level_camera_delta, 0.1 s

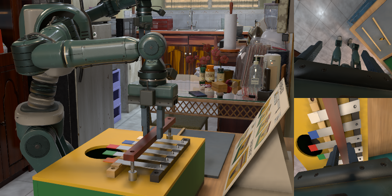R 12 292 905, 0 100 0, 94 0 -35, 23. L -12 149 1694, 0 100 0, 22 0 -98, 110. Base. Camera 498, 0 22 98, 100 1 0

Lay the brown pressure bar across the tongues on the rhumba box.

R501502499499500500492 L500500500 B500500500
